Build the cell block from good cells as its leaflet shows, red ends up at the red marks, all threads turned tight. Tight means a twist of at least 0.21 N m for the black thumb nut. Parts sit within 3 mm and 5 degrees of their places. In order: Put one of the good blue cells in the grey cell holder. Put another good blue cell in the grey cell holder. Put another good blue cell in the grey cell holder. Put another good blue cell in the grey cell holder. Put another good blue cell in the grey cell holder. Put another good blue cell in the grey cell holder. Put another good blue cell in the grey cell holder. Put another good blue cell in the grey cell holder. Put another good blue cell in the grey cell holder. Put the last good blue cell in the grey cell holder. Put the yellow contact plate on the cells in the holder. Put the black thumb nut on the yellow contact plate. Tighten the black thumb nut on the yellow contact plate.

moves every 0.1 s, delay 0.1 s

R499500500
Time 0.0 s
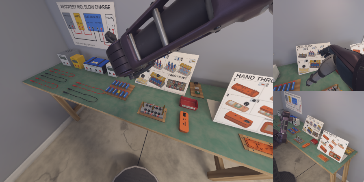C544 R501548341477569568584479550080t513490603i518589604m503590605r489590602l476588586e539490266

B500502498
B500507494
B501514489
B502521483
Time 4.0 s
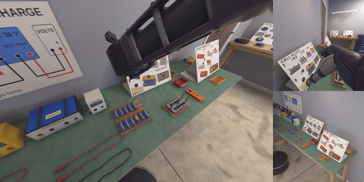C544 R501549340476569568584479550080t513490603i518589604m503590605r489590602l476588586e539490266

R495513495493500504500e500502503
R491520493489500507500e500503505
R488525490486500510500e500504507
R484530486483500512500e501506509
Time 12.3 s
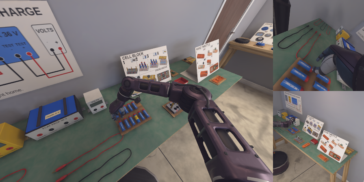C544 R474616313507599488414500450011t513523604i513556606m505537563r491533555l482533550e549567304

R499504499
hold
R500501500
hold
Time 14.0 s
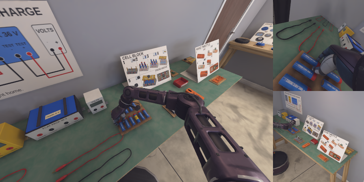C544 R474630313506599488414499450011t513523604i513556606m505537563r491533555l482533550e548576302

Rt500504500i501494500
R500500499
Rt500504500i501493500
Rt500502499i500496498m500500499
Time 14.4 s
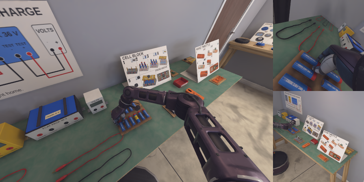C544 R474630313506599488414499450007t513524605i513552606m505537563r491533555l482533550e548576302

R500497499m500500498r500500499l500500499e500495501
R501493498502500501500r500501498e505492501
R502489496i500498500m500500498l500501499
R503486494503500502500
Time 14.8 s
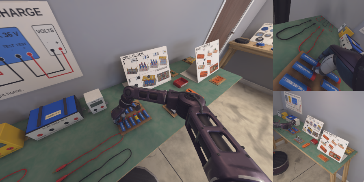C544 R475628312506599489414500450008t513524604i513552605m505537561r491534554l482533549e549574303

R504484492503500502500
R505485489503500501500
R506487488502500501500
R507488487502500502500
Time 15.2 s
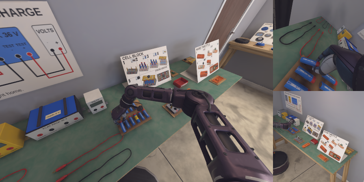C544 R477622309503600494414500450008t513524604i513552606m505537560r491534553l482534549e555570302

R506491489
R503495493501500501500
hold
hold
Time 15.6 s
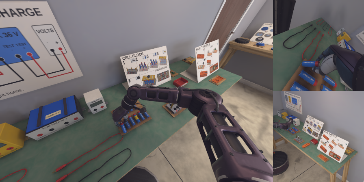C544 R478620306502600495414499450008t513524604i513552606m505537560r491534553l482534549e559569302

hold
Rt500507499i501493498m500500499r500500499l501500499
R499499500t501510498i502491497m500500497r500500498l501500498
R500493500i502491497
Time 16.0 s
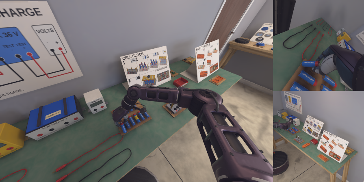C544 R478620306502600495414499450007t513525604i513551606m505537559r491534553l482534548e558569302

R503485502t501511497i501490497m500500497r500500498l500500498
R512473506502500500500i501490497m500500497r500500498l500500498e511482499
R523465511503501501500r500500498e523477495
R539467518506504503500e537481488
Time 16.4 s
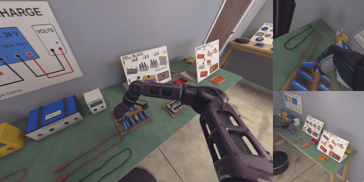C544 R483610309501600497413500450006t513525604i513551606m505537555r492534550l482534545e563563301

R552476523508506505500m500500498r500501498l500501498e548490480
R559482527509507505500e550493475
R560483528510507505500e547494472
R559483528510507504500
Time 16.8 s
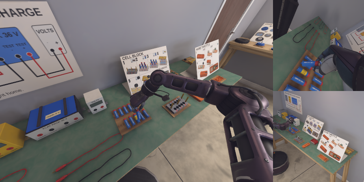C544 R505602320494599510409499458006t513525604i513551606m506537553r492535548l482535543e582559292

R557484527510506504500m500501499r500501499
R558486528510507504500
R559487529511507504500
R560490529511507503500e522501476
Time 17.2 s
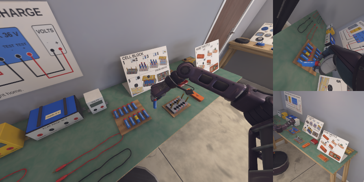C544 R529596332489596525406498467007t513525604i513551606m506538552r492536547l482535543e595560281

R560493528511507503500e518501479
R559495528511507503500e514500483
R559497528511507503500
R556498527510507502500
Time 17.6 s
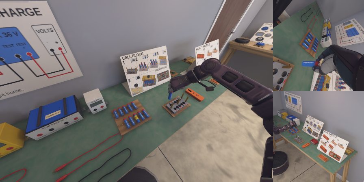C544 R553593344487591540403497475007t513525604i513551606m506538552r492536547l482535543e601560274

R550500524509506501500
R536505518507504501500
R521510511505503500500
R509511505
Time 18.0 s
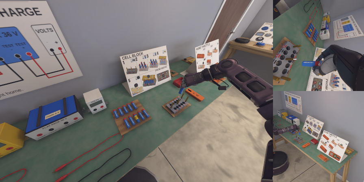C544 R569595353488586549402497481007t513525604i513551606m506538552r492536547l482535543e601563273

R502507501
R499504500
R498502499
R499501499
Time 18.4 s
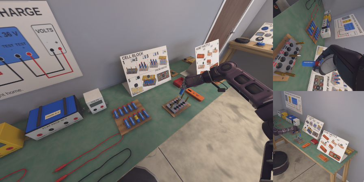C544 R570598353489586550402498482007t513525604i513551606m506538552r492536547l482535543e601564273

R499500499
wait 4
R498499499
hold
hold
hold
R499504499500500501500
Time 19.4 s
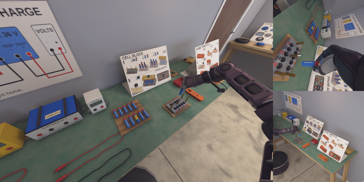C544 R570598353489586550402498482007t513525604i513551606m506538552r492536547l482535543e601564273

R499511498499501502500
R499521498
R500528499e499510499
R499527499
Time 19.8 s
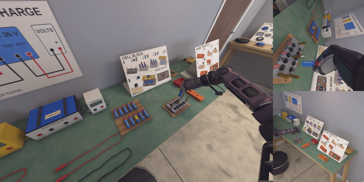C544 R570606353488586549402496483007t513525604i513551606m506538552r492536547l482535543e601568273

R499521499
R499514499
R499508499
R498504499
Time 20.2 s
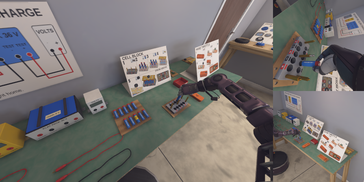C544 R570613353488586549402496483007t513525604i513551606m506538552r492536547l482535543e600571272

hold
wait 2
R499500499
R499502500
R499503500
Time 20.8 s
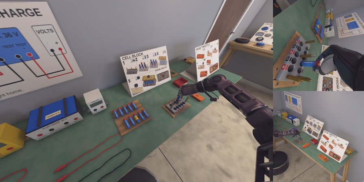C544 R570614353488586549402496483007t513525604i513551606m506538552r492536547l482535543e600572273

R499503499
R499502499
R499502499
R499503499
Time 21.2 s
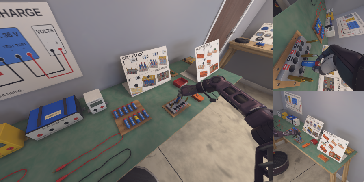C544 R570615353488586549402496483007t513525604i513551606m506538552r492536547l482535543e600572273

R499504499
R499505499
R499505499
R499505499
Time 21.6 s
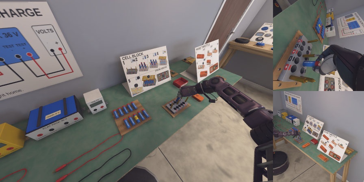C544 R570617353488586549402496482007t513525604i513551606m506538552r492536547l482535543e600573273

R499505499
R499505499
hold
hold
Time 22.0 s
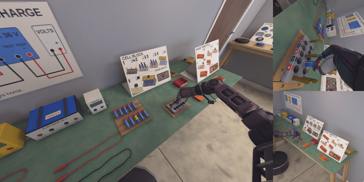C544 R570620353488586549402496482007t513525604i513551606m506538552r492536547l482535543e599574273

hold
Rt501507498i501493498
Rt500502500i500498500
Rt500498500i500502500
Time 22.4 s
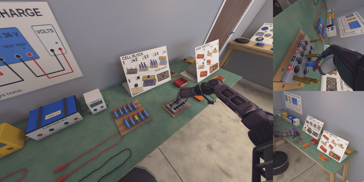C544 R570620353488586549402496483007t513525604i513552606m506538552r492536547l482535543e599574273

Rt500496500i500503500
hold
Rt500499500
Rt500501500i500502500m500499504r500500501l500500501
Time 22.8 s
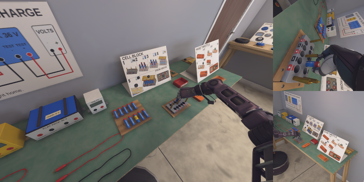C544 R570620353488586549402496483012t513521604i513555606m506538552r492536547l482535543e599574273

Rm500498506r500498505l501498505
R499497500m500499507
R499491500r500499502l500499502
R497481499m500500504r500500502l500500501
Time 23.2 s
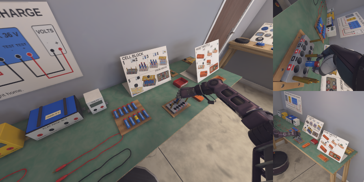C544 R570619353488586549402496483011t513523604i513556606m506536559r492534552l482533548e599574273

R492468496499499500500m500500502l500500501
R481464492498498499500m500500502r500500503e505482499
R462474485496495498500l500500501e503484500
R445489478493493498500l500500502e499490504
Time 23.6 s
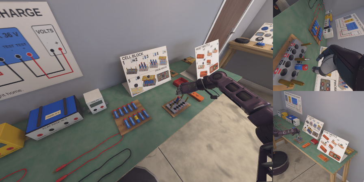C544 R563607350487588546402497480011t513523604i513556606m506536562r492534554l482533549e601568272

R437498475492492498500r500500501e495495508
R435500475492492497500
R436500475493493497500
R436499475493493497500
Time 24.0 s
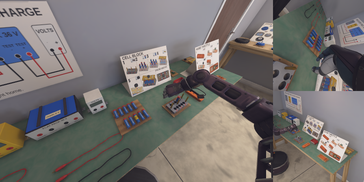C544 R538606340487593536405498470011t513523604i513556606m506536562r492534555l482533550e598566277

R435499475492492497500e479496523
R435499475492492497500e473495527
R436499475493492497500e469494528
R436500474493493497500e464494529
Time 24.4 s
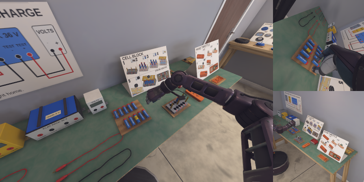C544 R512607330488596524408499460011t513523604i513556606m506536562r492534555l482533550e587565287

R436500475493493496500e461494528
R438502476494493496500e456496527
R445510478495493497500e457504522
R456518482495495498500e463508516
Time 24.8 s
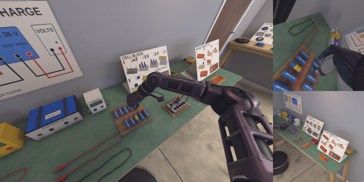C544 R489608320492599515412500452011t513523604i513556606m506536562r492534555l482533550e571563298

R473523489497497499500
R488521495499499499500
R497515498
R499509499
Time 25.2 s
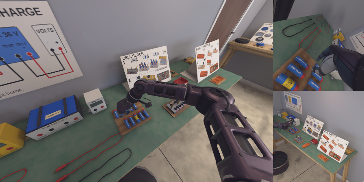C544 R482616317493599512414500449011t513523604i513556606m506536562r492534555l482533550e564567300

R499505499
hold
R499501499
hold
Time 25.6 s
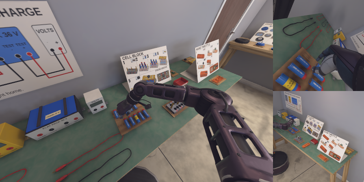C544 R482618317493599512414500449011t513523604i513556606m506536562r492534555l482533550e564568300

hold
R499504500
R499510500
R498518499
R498523499
